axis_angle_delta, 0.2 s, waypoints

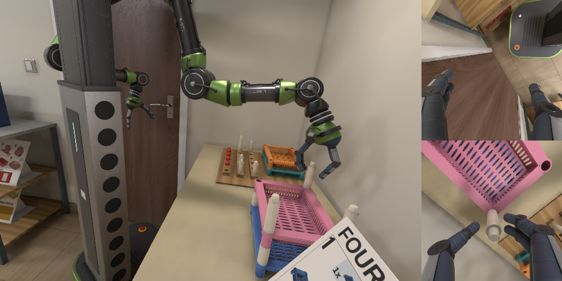R 235 -704 191, -2 2 -100, 11 99 2, 41, tips 0 -29 145, 12 29 147, -12 29 147. L 207 207 164, 29 -3 -96, -95 9 -29, 126, tips 0 75 145, 12 -74 147, -12 -74 147. Base. Camera -393 -796 437, 75 59 -31, 64 -76 8

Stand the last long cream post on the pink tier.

right position: 0.0 0.0 0.1; gripper: 4.4; thumb: 0.0 -0.2 0.0; index: 0.0 0.1 0.0; middle: 0.0 0.2 0.0
left position: 0.0 0.0 0.0
base: 0.0 0.0 0.0
